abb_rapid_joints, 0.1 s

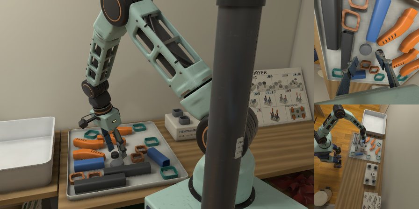R joints -26 41 -18 104 -6 36 -85, 526 30 75, 6 -25 -97, 98 21 0, 65. Torso joints 419. Base. Camera -317 415 608, 77 -52 -35, -56 -83 1
MoveAbsJ [-25.6,41.3,-17.8,104.1,-5.8,36.1,-85.4], vmax, fine, tool0;
g_MoveTo 64.6;
Set_torso [418.8];
Set_base [0.0,0.0,0.0];

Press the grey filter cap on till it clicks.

MoveAbsJ [-24.7,43.1,-16.7,104.6,-6.1,33.0,-86.5], vmax, fine, tool0;
Set_base [-0.1,0.2,0.0];
